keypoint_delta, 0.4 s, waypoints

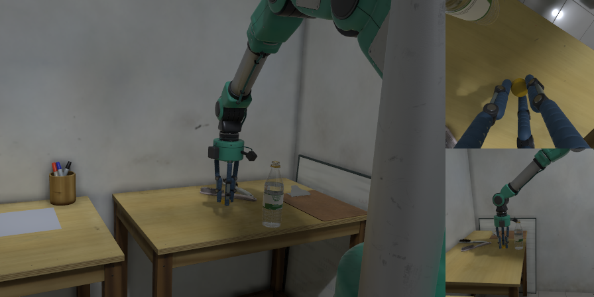R 29 409 1308, 0 100 1, 15 1 -99, 30. Camera 485, 1 18 98, 100 -5 0

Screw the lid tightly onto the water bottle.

R557352494483500487517500510
